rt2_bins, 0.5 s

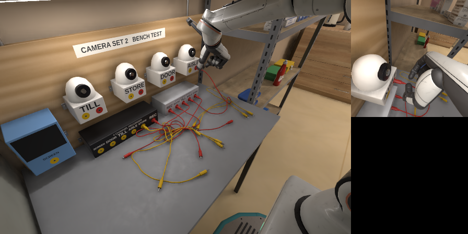R 715 -286 1006, 39 -3 -92, -9 -100 0, 6, tips 24 47 154, 25 85 157, 9 63 91, -14 61 81, -32 59 73. Base. Camera 240 401 1344, 55 -55 -63, -71 -71 0

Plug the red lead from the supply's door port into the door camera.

0 74 131 128 127 125 58 234 128 127 128 128 129 128 128 127 135 128 125 136 128 127 133 128 128 128
